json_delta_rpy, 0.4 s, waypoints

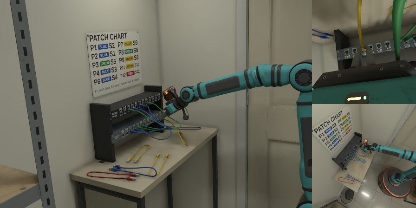R 832 50 130, 78 9 -62, -12 99 -1, 13. Camera -175 1374 599, 60 -76 -23, -79 -61 -6

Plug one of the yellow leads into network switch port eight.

{"arm": {"position": {"x": 10.0, "y": 54.8, "z": -10.0}, "rotation": {"roll": 0.1, "pitch": 0.1, "yaw": 0.1}, "grip": 0.00}}
